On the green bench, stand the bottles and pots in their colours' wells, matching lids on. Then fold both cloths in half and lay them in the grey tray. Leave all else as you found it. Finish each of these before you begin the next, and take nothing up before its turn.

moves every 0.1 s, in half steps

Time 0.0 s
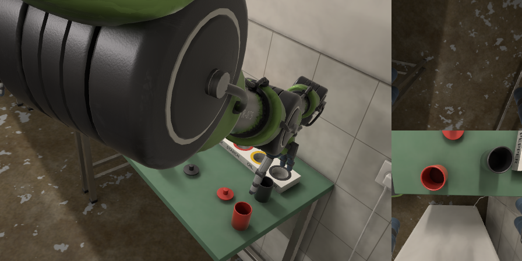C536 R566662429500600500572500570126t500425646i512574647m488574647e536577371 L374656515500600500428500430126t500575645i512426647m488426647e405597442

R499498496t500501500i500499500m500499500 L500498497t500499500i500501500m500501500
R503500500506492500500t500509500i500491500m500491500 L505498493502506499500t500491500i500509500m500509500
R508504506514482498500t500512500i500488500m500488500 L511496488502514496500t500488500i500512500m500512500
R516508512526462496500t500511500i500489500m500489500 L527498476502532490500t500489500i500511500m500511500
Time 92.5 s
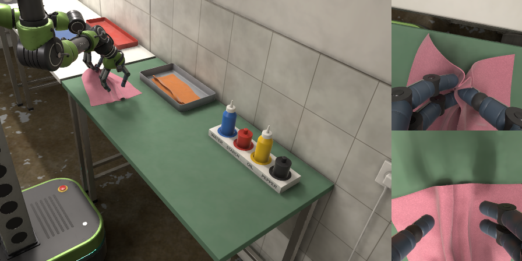C536 R433695589500600500415500447051t500466646i512534646m488533647e400617499 L404695630500600500574501567000t500510643i512493643m488498647e317616578

R508554488
R505554490
R502542496
R500530497
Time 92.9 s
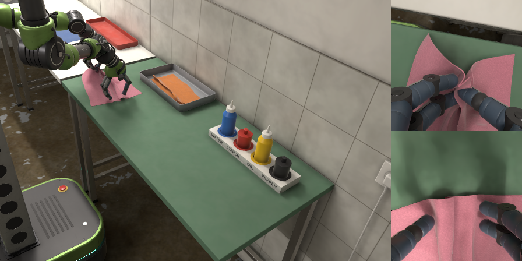C536 R435704588500600499415499447051t500466646i512534646m488533647e400617501 L404695629500600500574500567000t500510643i512493643m488498647e317616578

hold
R499506498
hold
Ri500499500
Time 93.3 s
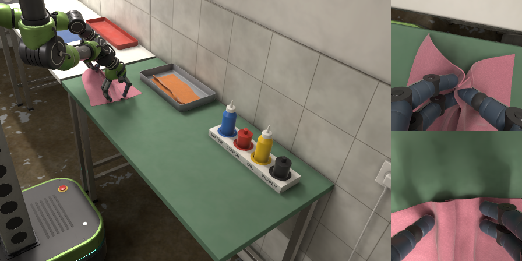C536 R435705588500600500415500447051t500466645i512534646m488533647e400617501 L404695629500600500574500567000t500510643i512493643m488498647e317616578

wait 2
Rt500504500i500496500m500496500
Rt500505500i500495500m500495500
hold
Rt500505500i500495500m500495500
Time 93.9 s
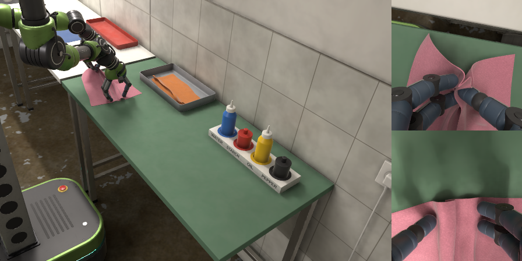C536 R435705588500600500415500447045t500468646i512531646m488530647e400617501 L404695629500600500574500567000t500510643i512493643m488498647e317616578

Rt500505500i500495500m500495500
Rt500505500m500495500
Rt500505500i500495500m500495500
Rt500505500i500495500m500495500
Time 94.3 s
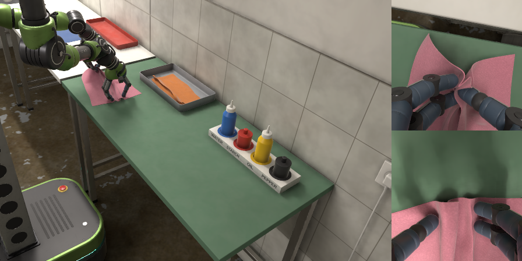C536 R435705588500600500415500447039t500471646i512527647m488526647e400617501 L404695629500600500574500567000t500510643i512493643m488498647e317616578

Rt500501500i500495500m500495500
Ri500495500m500495500
Ri500495500m500495500
Ri500495500m500494500
Ri500495500m500494500
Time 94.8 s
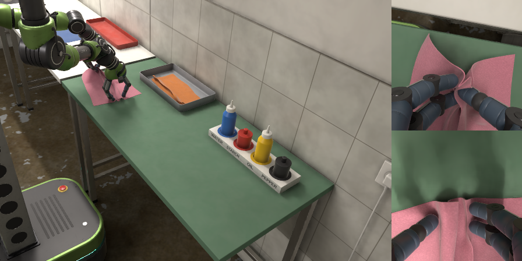C536 R435705588500600500415500447034t500470646i512522647m488520647e400617501 L404695629500600500574500567000t500510643i512493643m488498647e317616578

Ri500495500m500494500
Ri500495500m500493500
Ri500495500m500498499
Ri500495500
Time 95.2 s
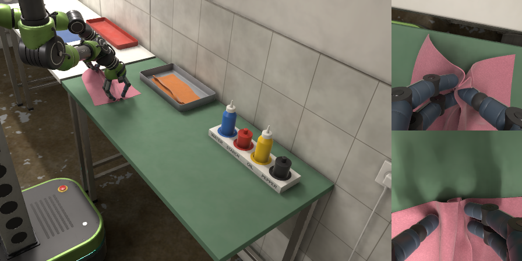C536 R434705588500600500415499447030t500471646i512516647m488519647e400617501 L403695629500600500574500567000t500510643i512493643m488498647e317616578

Ri500495500
Ri500494500
Rt500506498i500495498m500496499
Rt500514496i500489496m500490497
Rt500522492i500483493m500484494
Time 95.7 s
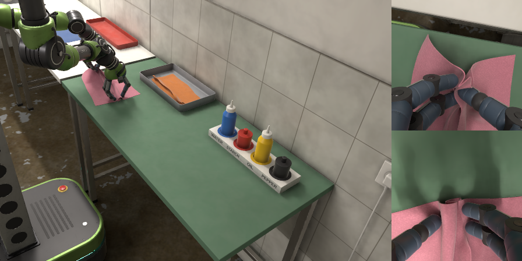C536 R434706588500600499415499447020t500476644i512513646m488515646e400617501 L403695629500600500574500567000t500510643i512493643m488498647e317616578

Rt500520492i500484493m500484494
Rt500515495i500487495m500488496
R499498498i500490496m500492497
Ri500489496m500492497
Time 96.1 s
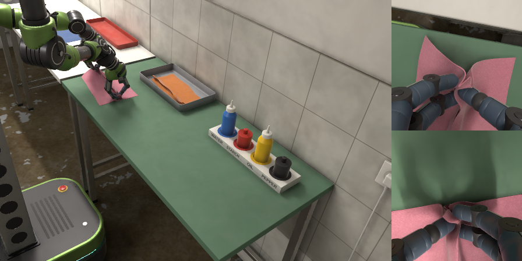C536 R435706588500600500415500447000t500490640i512504643m488504642e400617501 L404695630500600500574501567000t500510643i512493643m488498647e317616578

Rt500510496i500488495m500491497
hold
Rt500511496i500488495m500491497
Rm500491496
Rt500512495i500487494
Rm500490496
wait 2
Rt500513495i500486494m500490495
hold
Rt500513494
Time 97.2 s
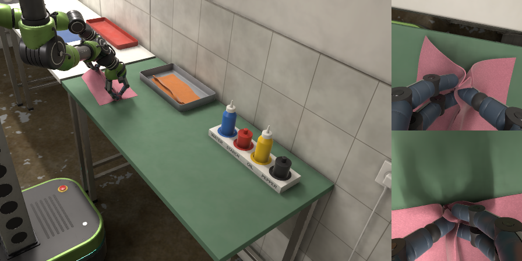C536 R435706588500600500415500447000t500489642i512503645m488502644e400617501 L404695629500600500574500567000t500510643i512493643m488498647e317616578

Rt500514494i500486493m500489495
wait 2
R499492498i500485493
R499480498
R499462498m500488494
R499448498t500515493i500485492
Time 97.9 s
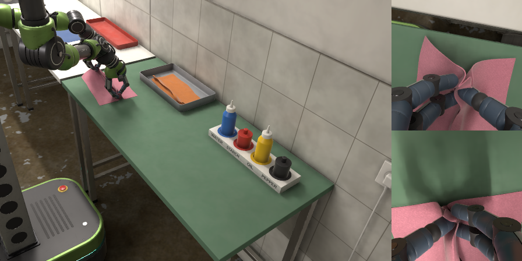C536 R435703588500600500415500447000t500489642i512502646m488502644e400617500 L404695630500600500574501567000t500510643i512493643m488498647e317616578

R500446497
R500454494
R502470496
hold
